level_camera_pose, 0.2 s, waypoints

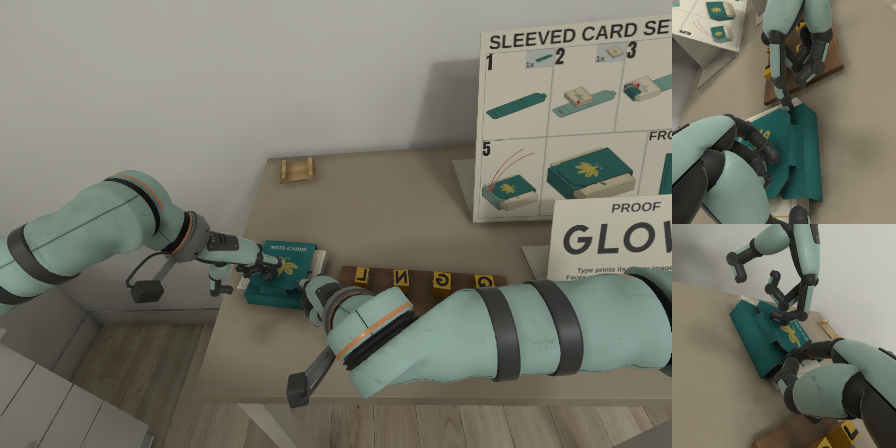R -63 420 235, -15 98 15, -37 -19 91, 0, tips 28 66 80, 24 93 101, 5 34 54. L -173 405 286, -8 100 -4, -91 -9 -40, 28, tips 13 -11 90, 13 -67 91, 5 -37 62. Base. Head 22 30. Camera 439, -7 70 71, 99 10 0
R484605309485598515463481591000t500500500i500500500m500500500 L457601321492600496409491460028t500500500i500500500m500500500 B500500500 E500500

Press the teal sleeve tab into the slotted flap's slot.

R484607309478596520464473589000t500499501i499499500 L457601321492600496409491460029
